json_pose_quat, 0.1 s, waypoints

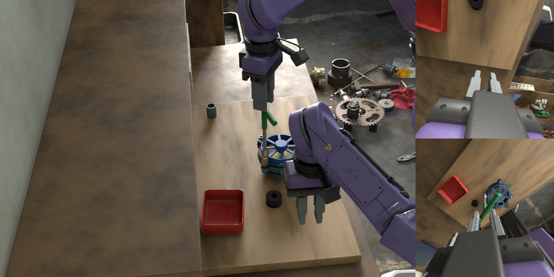R 490 -25 246, 0 0 -100, -46 -89 0, 24. L 416 201 131, 0 0 -100, -100 -6 0, 21. Base. Camera 538 1027 982, 6 -78 -62, -100 -1 -7
{"right": {"position": [0.490, -0.025, 0.246], "rotation": [0.001, -0.972, 0.235, 0.001], "gripper": 0.024}, "left": {"position": [0.416, 0.201, 0.131], "rotation": [0.001, -0.726, 0.687, 0.000], "gripper": 0.021}, "base": [0.000, 0.000, 0.000]}

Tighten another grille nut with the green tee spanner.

{"right": {"position": [0.490, -0.026, 0.246], "rotation": [0.001, -0.998, -0.064, 0.001]}, "left": {"rotation": [0.001, -0.729, 0.684, 0.000]}}
